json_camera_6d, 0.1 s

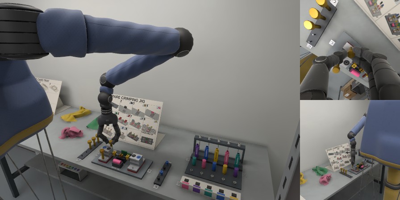R -232 234 1134, 2 92 38, 98 -9 17, 12, tips 0 -18 177, 15 17 178, -15 17 178. Base. Camera 1543, -3 -92 -38
{"arm": {"position": [-0.232, 0.234, 1.134], "rotation": [-0.188, -0.371, 0.910, 0.982, -0.090, 0.166], "gripper": 0.012, "thumb": [0.000, -0.018, 0.177], "index": [0.015, 0.017, 0.178], "middle": [-0.015, 0.017, 0.178]}, "base": [0.000, 0.000, 0.000]}

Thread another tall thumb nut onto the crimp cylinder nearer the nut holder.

{"arm": {"position": [-0.232, 0.234, 1.135], "rotation": [0.264, -0.377, 0.888, 0.964, 0.087, -0.250], "gripper": 0.001, "thumb": [0.000, -0.003, 0.171], "index": [0.015, 0.005, 0.174], "middle": [-0.015, 0.005, 0.173]}, "base": [0.000, 0.000, 0.000]}
